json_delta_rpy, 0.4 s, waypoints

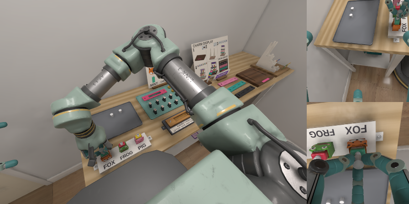R 364 45 106, 0 0 -100, 60 80 0, 12, tips 0 -14 146, 13 7 146, -11 6 147. L 450 284 213, 28 -77 -57, -86 -47 21, 142, tips 0 82 147, 71 -41 147, -71 -41 147. Base. Camera 95 -38 578, 60 -36 -72, -51 -86 0

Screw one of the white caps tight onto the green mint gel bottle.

{"right": {"position": {"x": 0.4, "y": -1.2, "z": -5.7}, "rotation": {"roll": 0.0, "pitch": 0.0, "yaw": -0.1}, "grip": 0.00, "thumb": {"thumb_x": 0.0, "thumb_y": 12.4, "thumb_z": -6.9}, "index": {"index_x": -16.2, "index_y": -9.3, "index_z": -10.0}, "middle": {"middle_x": 16.4, "middle_y": -9.3, "middle_z": -10.2}}, "left": {"position": {"x": 0.2, "y": 0.1, "z": -0.1}}}
